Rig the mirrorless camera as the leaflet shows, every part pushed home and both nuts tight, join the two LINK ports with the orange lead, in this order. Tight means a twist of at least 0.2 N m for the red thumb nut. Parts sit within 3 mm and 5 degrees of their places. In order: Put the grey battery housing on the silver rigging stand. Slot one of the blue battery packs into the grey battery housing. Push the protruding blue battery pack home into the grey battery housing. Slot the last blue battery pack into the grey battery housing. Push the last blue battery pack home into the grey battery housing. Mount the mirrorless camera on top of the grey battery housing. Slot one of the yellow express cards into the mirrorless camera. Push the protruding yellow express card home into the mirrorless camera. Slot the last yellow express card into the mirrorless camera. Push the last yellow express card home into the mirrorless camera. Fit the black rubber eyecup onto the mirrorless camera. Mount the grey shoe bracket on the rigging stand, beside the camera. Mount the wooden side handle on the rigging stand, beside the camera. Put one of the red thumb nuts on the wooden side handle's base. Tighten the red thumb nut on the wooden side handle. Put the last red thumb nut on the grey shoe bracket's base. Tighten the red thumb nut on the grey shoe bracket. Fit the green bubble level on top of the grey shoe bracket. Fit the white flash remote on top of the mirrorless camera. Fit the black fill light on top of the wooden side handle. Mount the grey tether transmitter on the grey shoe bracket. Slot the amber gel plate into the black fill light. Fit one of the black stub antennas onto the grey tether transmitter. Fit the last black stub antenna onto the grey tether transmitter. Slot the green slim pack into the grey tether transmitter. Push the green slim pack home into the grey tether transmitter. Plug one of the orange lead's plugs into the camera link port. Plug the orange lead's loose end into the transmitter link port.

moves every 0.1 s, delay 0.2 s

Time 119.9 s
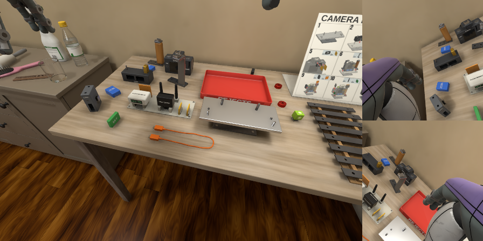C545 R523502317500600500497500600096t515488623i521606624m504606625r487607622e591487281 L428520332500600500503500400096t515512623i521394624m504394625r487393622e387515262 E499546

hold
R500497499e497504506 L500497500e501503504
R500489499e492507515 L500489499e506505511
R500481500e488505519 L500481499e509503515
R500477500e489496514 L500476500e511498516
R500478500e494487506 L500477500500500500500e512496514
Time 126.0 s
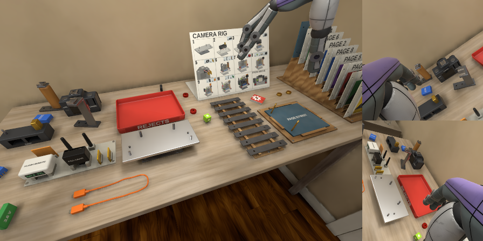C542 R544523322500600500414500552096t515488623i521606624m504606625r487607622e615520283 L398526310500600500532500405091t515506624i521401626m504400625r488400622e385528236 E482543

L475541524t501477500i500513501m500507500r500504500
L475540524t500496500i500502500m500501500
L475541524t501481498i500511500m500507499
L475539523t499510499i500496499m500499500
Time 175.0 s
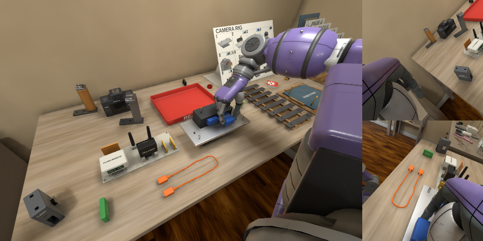C542 R540582347512597478411501455020t514522624i515569625m506545562r490543556e598524316 L403523222500600500519500402030t515484624i515423625m507456574r490460566e418518140 E450543

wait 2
Rt501510498i502490498
Rt500499500i500499500
Ri500501500
Rt499499500i499502500
Rt500498500i500502500
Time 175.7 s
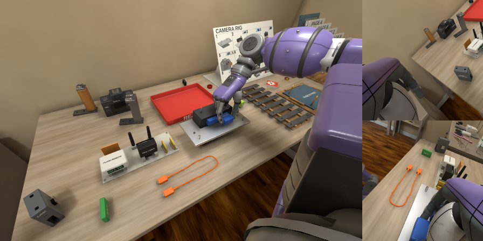C542 R539582348512597478411501455023t515520625i515571626m506545562r490543556e597524316 L403523222500600500519500402030t515484624i515423625m507456574r490460566e418518140 E450543

Rt500497500i500502500
Rt500494500i500506500m500499504r500498504
Rt500496500m500499506r500499505
Rt500498500m500500507r500499505
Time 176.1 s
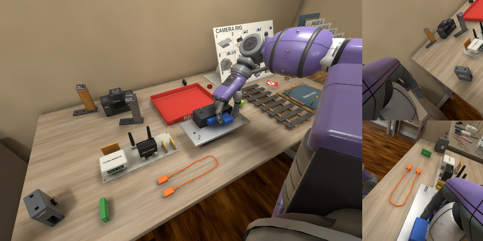C542 R539582349512597478411501455027t515517625i515574626m506545563r490543557e597524316 L403523222500600500519500402030t515484624i515423625m507456574r490460566e418518140 E450543

Rm500500506r500499505
Rm500500506r500499505
Rr500499504
Rt500501500
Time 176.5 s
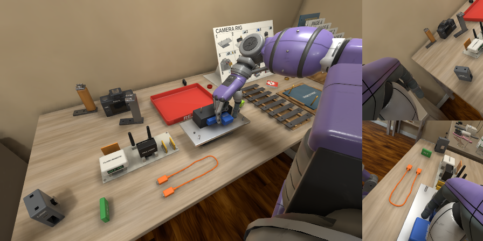C542 R539582349512597478411501455031t515515625i515578626m506544572r490541564e597524316 L403523222500600500519500402030t515484624i515423625m507456574r490460566e418518140 E450543

hold
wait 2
R502500497
R505500490
R508500485
